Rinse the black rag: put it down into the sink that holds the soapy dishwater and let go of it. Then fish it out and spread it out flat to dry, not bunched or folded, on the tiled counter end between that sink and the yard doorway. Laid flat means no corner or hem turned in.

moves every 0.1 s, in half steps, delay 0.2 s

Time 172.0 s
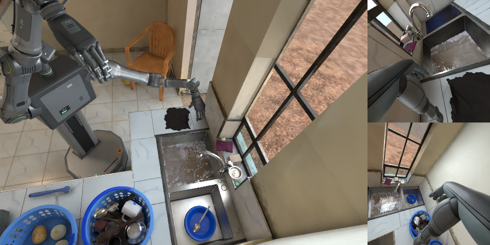C554 R433611383500600500584500446114t518487647i525624648m505625649r485625645l467623622e357622399 L545794484495599512447487584110t518508648i525381649m504380649r485379645l467382625e462758531

L470514504498458506500
L470514504500458506500
L470512504500460506500
L470512504500460506500
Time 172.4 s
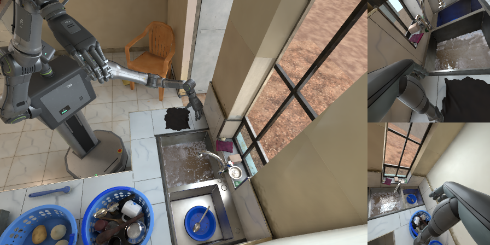C554 R433611383500600500584500446114t518487647i525624648m505625649r485625645l467623622e357622399 L540796485489599509429486569110t518508648i525381649m504380649r485379645l467382625e458764535

L470514504498460506500
L470514504498458506500
L470514506498458506500
L470512506500458504500
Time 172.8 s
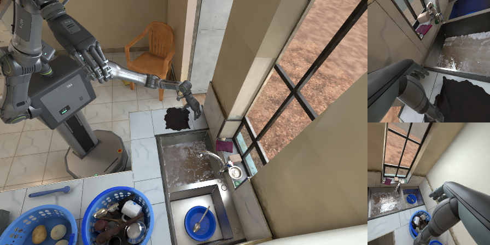C554 R433611383500600500584500446114t518487647i525624648m505625649r485625645l467623622e357622399 L535799485484599505415484550110t518508648i525381649m504380649r485379645l467382625e455769538

L470514506500460504500
L470514504500460506500
L470514504498460506500
L470514504498462506500
